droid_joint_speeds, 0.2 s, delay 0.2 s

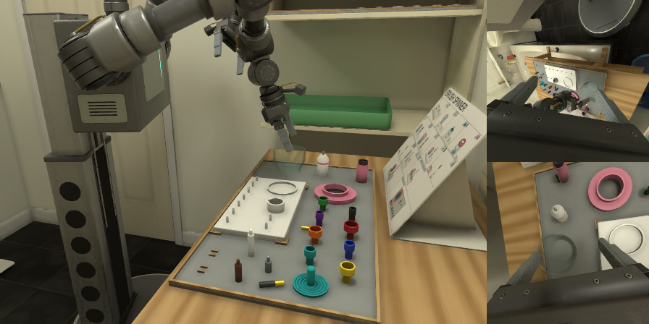R joints 117 -3 -124 109 -54 -7 30, 523 -25 124, 39 2 -92, -17 -98 -10, 110. L joints 161 -17 146 140 71 34 157, 340 136 331, -6 -59 -80, 51 67 -53, 110. Torso joints 689. Base. Camera 420 -1072 440, -3 94 -35, 100 3 -2

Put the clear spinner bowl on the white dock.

[-0.16, -0.05, 0.14, -0.10, -0.18, -0.13, -0.20, 0.00, 0.03, 0.00, -0.01, 0.00, 0.01, 0.03, 0.02, 0.00, -0.009, 0.000, 0.000, 0.00]
